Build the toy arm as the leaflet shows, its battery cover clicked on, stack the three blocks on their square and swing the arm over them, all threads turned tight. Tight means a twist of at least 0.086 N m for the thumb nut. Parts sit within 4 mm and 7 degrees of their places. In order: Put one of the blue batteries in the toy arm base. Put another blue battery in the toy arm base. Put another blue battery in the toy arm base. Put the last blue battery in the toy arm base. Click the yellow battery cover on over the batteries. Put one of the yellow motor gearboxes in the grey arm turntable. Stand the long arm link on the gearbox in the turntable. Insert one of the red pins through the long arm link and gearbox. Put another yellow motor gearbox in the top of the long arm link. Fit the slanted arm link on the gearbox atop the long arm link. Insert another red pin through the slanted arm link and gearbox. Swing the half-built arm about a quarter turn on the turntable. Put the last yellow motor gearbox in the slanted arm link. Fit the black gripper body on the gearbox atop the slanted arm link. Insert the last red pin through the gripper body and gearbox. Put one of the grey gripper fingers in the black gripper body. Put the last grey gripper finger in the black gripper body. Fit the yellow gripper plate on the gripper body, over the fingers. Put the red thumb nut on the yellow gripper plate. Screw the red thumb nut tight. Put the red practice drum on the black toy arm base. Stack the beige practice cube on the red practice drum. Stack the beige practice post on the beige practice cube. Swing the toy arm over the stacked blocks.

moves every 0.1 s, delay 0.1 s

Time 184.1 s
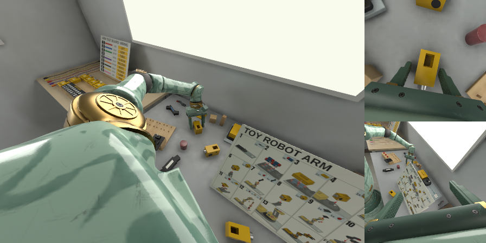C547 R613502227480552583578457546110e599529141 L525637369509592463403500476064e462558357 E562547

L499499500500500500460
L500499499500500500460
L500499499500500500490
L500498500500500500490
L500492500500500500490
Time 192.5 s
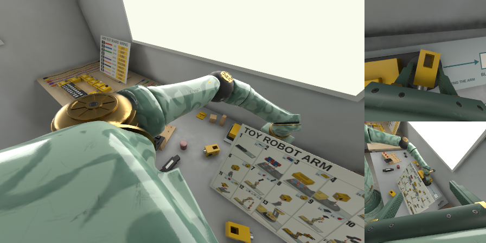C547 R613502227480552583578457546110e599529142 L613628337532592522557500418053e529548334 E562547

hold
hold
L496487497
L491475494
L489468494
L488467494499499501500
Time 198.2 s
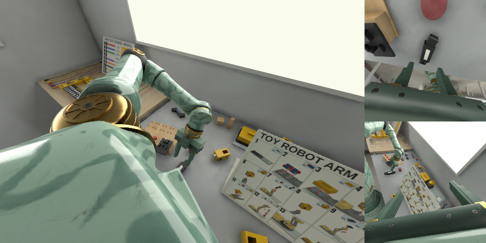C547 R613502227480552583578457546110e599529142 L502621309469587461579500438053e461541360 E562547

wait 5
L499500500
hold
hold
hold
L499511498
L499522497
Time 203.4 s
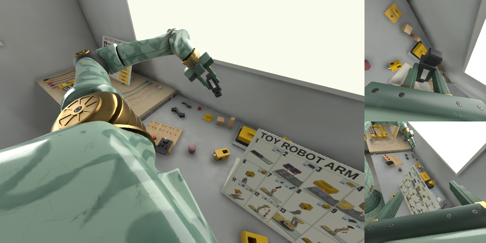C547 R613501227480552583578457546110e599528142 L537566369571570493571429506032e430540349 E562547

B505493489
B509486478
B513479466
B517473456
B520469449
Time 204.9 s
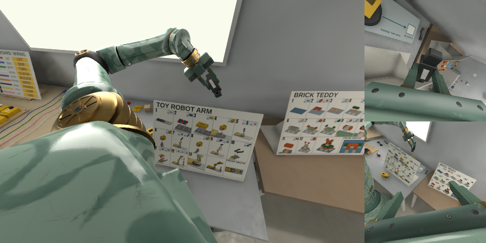C547 R613502227480552583578457546110e598528142 L536566369570571493571430506032e430540349 E562547

hold
hold
hold
L498509502502504499500
L496519506505509499500
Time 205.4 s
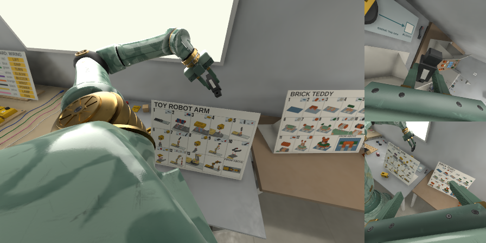C547 R613501227480552583578457546110e599528142 L536566369571571493571430506032e430540349 E562547

L495526508507512499500
L494531508508514498500
L493533509509515498500
L493534510509515498500
L494533509509515498500
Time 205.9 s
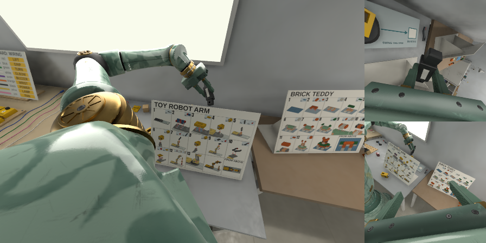C547 R613501227480552583578457546110e599528142 L534579372570570487568429483032e430540349 E562547

L494531508509514499500
L495524507507511499500
L496516505505508499500
L498508502
hold
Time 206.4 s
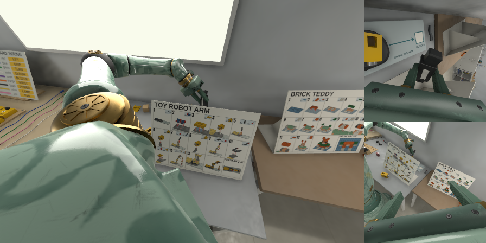C547 R613501227480552583578457546110e599528142 L531596377568571480558432455032e434540351 E562547

L499499500
hold
L500499500500499501500
L500501503501495504500
L501502506502489509500
L501503509503483513500
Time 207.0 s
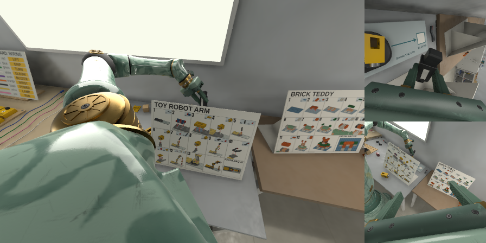C547 R613501227480552583578457546110e599528142 L531597378566573482561434456032e435540351 E562547

L501503512503480516500
L501503512504479516500
L500503512504478517500
L500502511504478517500
L500502511504478517500
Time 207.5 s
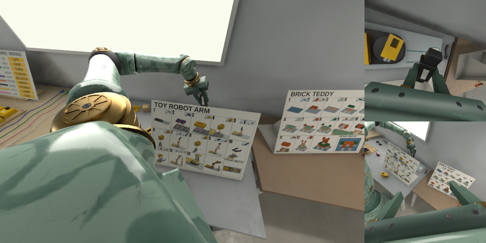C547 R613501227480552583578457546110e599528142 L532599383548588505586454478032e440539354 E562547

L499502511504478517500e532495511
L499502510504478517500e536491510
L499501510504478517500
L498500510506478516500
L499500511511479513500
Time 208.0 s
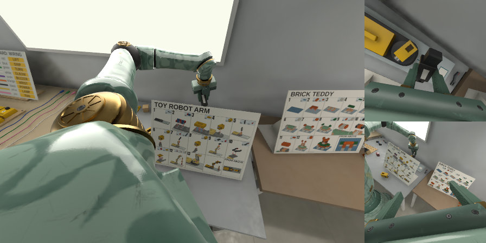C547 R613501227480552583578457546110e599528142 L532600390508596525597487520032e458536359 E562547

L500500511515480511500
L499499511517481510500
L499499511518481510500
L499498510518481510500
L500498509518481510500
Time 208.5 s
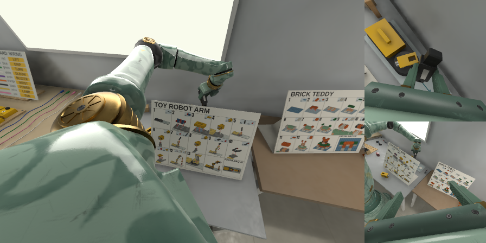C547 R613501227480553583578457546110e599528142 L531600396475585546584495554032e476534360 E562547

L500498509517480509500
L499498509517480509500
L499497508517482510500
L500497506516483509500
L500497504513487506500
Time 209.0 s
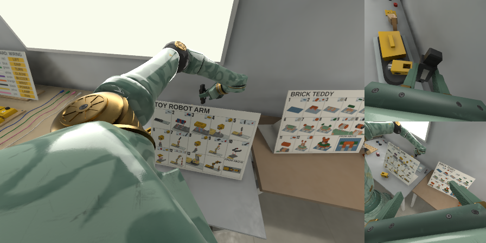C547 R613501227480553583578457546110e599528142 L531600401443561555561487578032e499536355 E562547

L500498503509491504500
L500498502504495502500
L499499500
hold
hold
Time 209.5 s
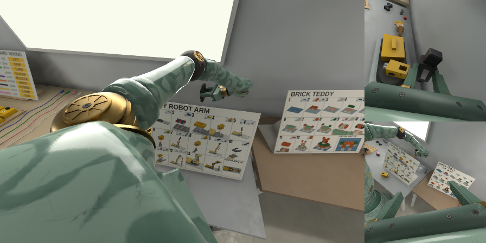C547 R613501227480552583578457546110e599528142 L531599403431549553550479584032e509540351 E562547

L487501493
L474503487500499500500e478487511
L468504484e475485511
L470505484e477489509
L479509489500499500500
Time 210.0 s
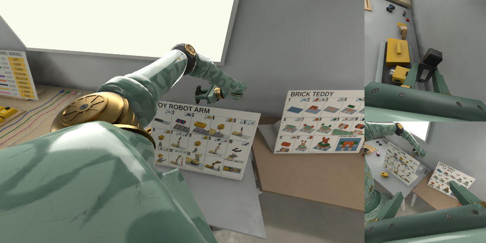C547 R613501227480552583578457546110e599528142 L523600399431549553549479584032e501535354 E562547

L490512495
L496512498
L499510499
hold
L499502500
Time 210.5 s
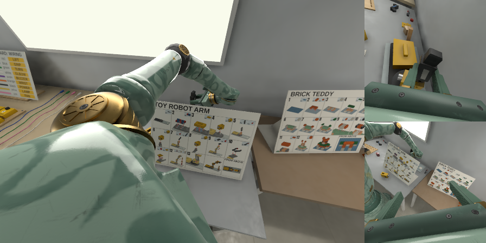C547 R613501227480552583578457546110e599528142 L517606396430549552549478585032e497537356 E562547

hold
hold
L499504500
L499509500
L499511499
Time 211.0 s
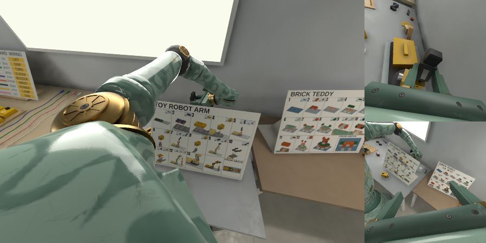C547 R613501227480552583578457546110e599528142 L517607396430549552549478585032e498538356 E562547

L499510499
L499506500
hold
hold
hold
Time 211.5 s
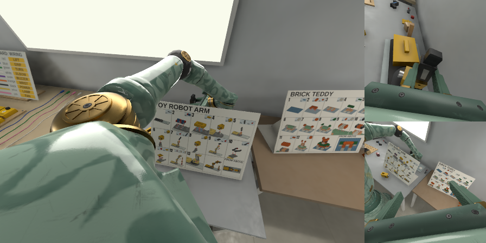C547 R613501227480552583578457546110e599528142 L517611396430549553549478585032e499541356 E562547

L499502500499500500513
hold
L499501500
hold
hold
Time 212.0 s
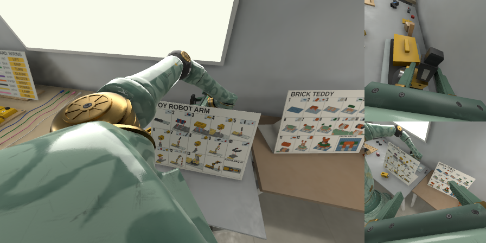C547 R613501227480552583578457546110e599528142 L517612395430549552549479585045e498541355 E562547

hold
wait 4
L501499500
hold
hold
L499500499
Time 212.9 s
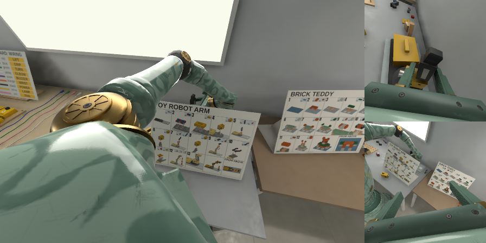C547 R613501227480552583578457546110e599528142 L517611396430549552549479585045e499541355 E562547

L500499498
L507494494
L516488489
L518482486
L516476487
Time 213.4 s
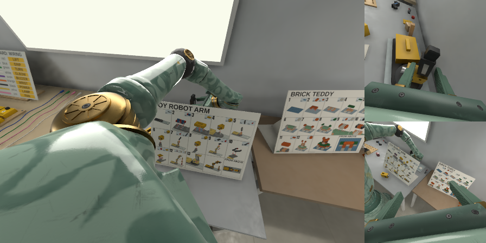C547 R613501227480552583578457546110e599528142 L522608392430549552549479585045e501540354 E562547

L509466493
L503458497
L500455499
L500458500
L500467500
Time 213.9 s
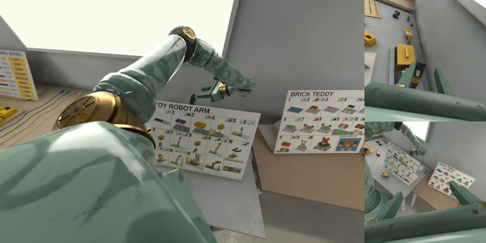C547 R613501227480552583578457546110e599528142 L526587389431550552549479585045e502526353 E562547

L500477500
L499488500
hold
hold
hold
B498501503
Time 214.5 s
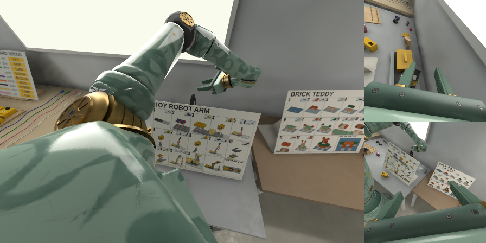C547 R613501227480552583578457546110e599528142 L525579389430549552549479585045e500518352 E562547

B493504514
B486507530
B479511544
B474513555
B470515563
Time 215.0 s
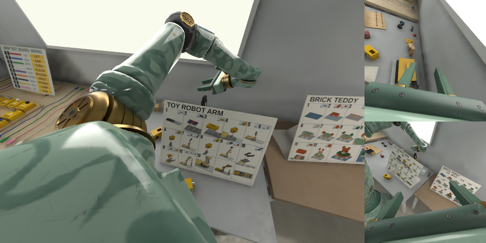C547 R613502227480552583578457546110e599528142 L525579389430549552549479585045e500518352 E562547

B467516569
B467516570
B469516565
B472514558
B477511547
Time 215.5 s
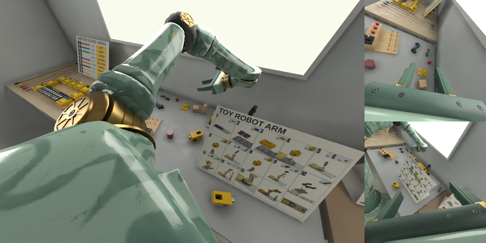C547 R613501227480553583578457546110e599528141 L525579389430549552549479585045e501518352 E562547

B483509535
B491505519
hold
hold
hold
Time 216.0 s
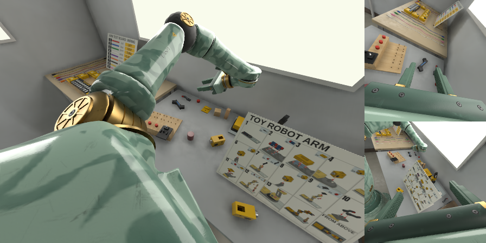C547 R613501227480553583578457546110e599528141 L526579389431549552549479585045e501518352 E562547

hold
hold
hold
hold
hold
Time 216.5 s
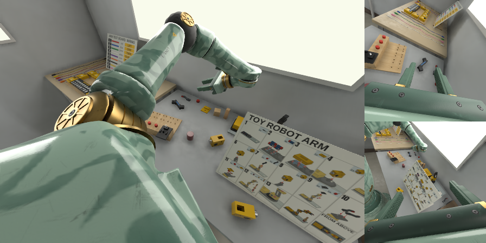C547 R613501227480552583578457546110e599528142 L525579389430549552549479585045e500518352 E562547

hold
L487505499494501496500
L474511498488502491500
L463515497483503487500
L458517496479503485500
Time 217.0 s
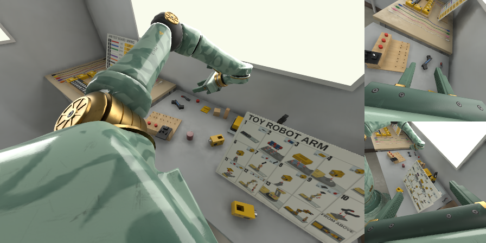C547 R613501227480552583578457546110e599528142 L518583389437561547549485586045e491519355 E562547

L456518495478503485500
L456518494478504485500
L457518493478504484500
L457518493478504484500
Re501500500 L456517493478504484500e442539478
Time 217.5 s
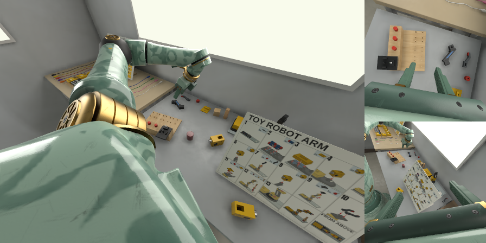C547 R613501227480552583578457546110e599528142 L494593386463591519555505584045e449532357 E562547

L455516494478503484500e451529475
L454514495481504483500e457523472
L457514495483505480500
L458513495484505479500
L458513495485505479500
